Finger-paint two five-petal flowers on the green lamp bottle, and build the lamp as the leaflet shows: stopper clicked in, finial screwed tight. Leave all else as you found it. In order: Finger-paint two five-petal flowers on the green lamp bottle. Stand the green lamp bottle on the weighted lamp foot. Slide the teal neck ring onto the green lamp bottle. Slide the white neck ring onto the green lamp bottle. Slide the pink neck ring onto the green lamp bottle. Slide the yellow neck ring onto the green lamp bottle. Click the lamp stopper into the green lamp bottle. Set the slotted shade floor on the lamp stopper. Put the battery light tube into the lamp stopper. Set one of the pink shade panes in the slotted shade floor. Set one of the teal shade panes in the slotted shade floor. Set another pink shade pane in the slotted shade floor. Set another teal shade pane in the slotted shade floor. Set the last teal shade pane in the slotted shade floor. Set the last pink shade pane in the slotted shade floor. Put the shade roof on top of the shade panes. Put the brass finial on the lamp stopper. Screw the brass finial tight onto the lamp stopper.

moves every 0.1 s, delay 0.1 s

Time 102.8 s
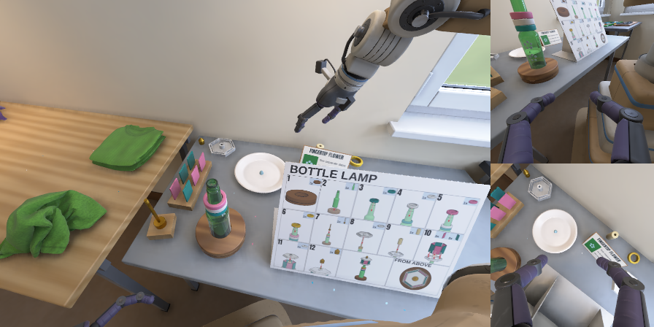C544 R553574369485591538592499538078t500453646i500547646e605505309 L453623264581534547550500413056t500536646i500464647e371567190 E480545

R553524528507516501500
R552529525507514501500e524535497
R551532523506511501500e523538496
R552537522505510501500e520536494
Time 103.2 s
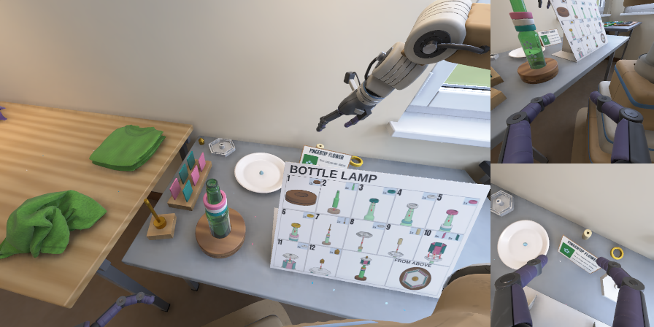C544 R573585379491588546598499520078t500453646i500547646e613514308 L453623264581534547550500413056t500536646i500464647e371567190 E480545

R549538520504508501500e514530495
R549540518504506500500e511525495
R548539518504505500500
R547538518503503500500
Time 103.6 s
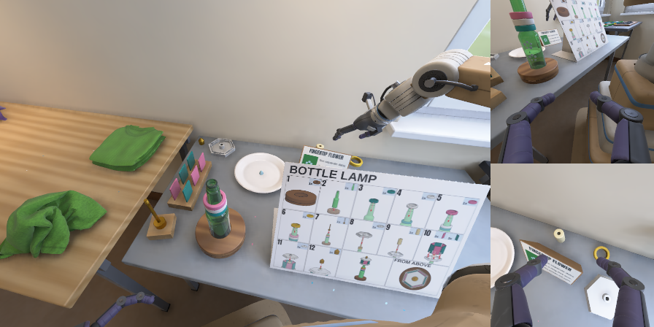C544 R596604389495586551600500508078t500453646i500547646e621529305 L453623264581534547550500413056t500536646i500464647e371567190 E480545

R547540518502502500500
R542538516
R535534513
R522528508
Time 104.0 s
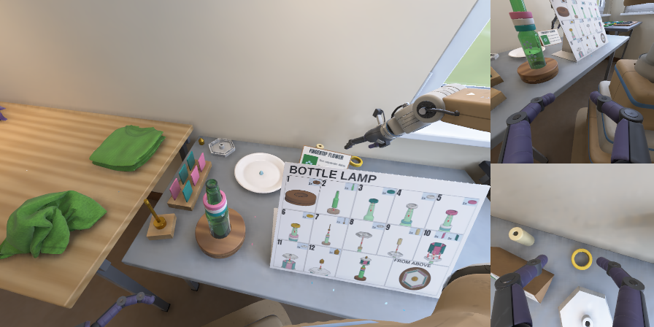C544 R614621396496586552600501506078t500453646i500547646e617537309 L453623264581534547550500413056t500536646i500464647e371567190 E480545

R508521504
R501512501
hold
hold
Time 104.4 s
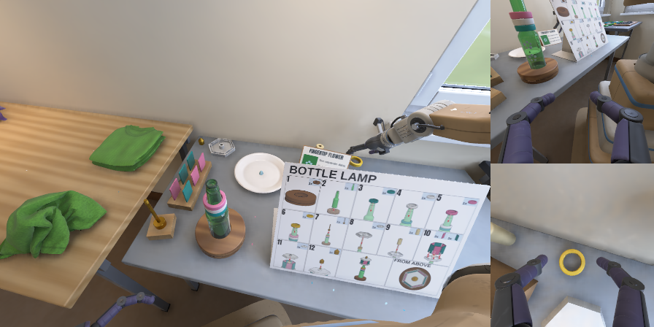C544 R617627398496585552600500507078t500453646i500547646e615540311 L453623264581534547550500413056t500536646i500464647e371567190 E480545

hold
hold
hold
R498497499
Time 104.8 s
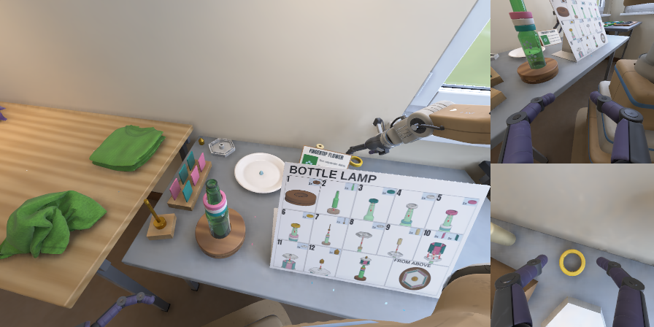C544 R617627398496585553600500507078t500453646i500547646e615541311 L453623264581534547550500413056t500536646i500464647e371567190 E480545

R497497499
hold
hold
hold
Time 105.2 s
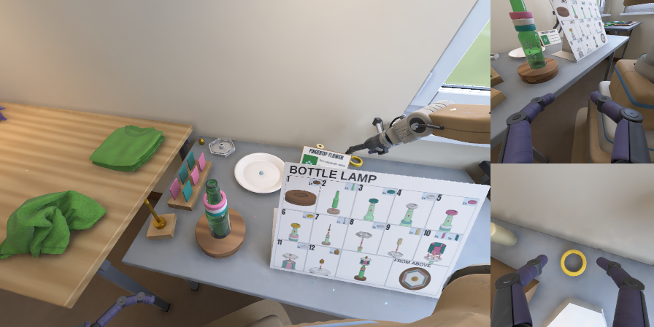C544 R616627398496585553600500507078t500453646i500547646e615540311 L453623264581534547550500413056t500536646i500464647e371567190 E480545

R501505499
R502512498
R502517498
R501519498
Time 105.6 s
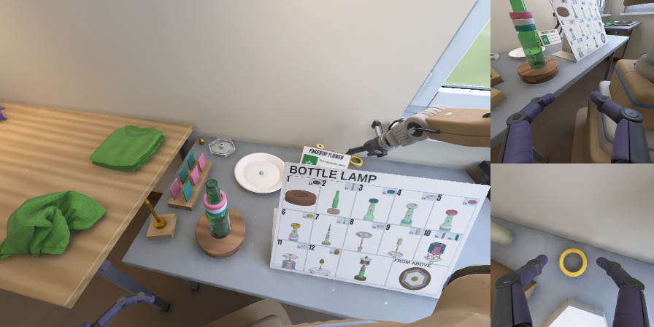C544 R617632398496585552600500507078t500453646i500547646e614543312 L453623264581534547550500413056t500536646i500464647e371567190 E480545

R500517498
R500511498
R499505498
hold
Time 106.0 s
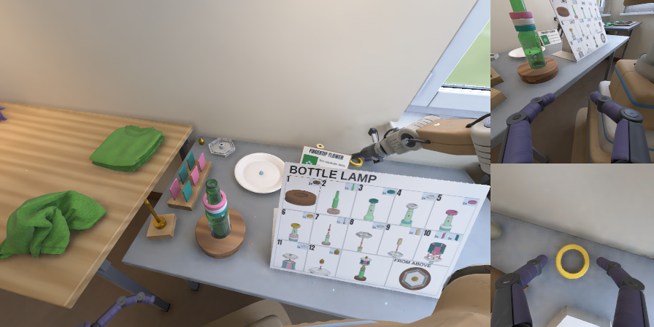C544 R617638397496585552600500507078t500453646i500547646e612547313 L453623264581534547550500413056t500536646i500464647e371567190 E480545

R500498499
Rt500506500i500495500
hold
Ri500495500
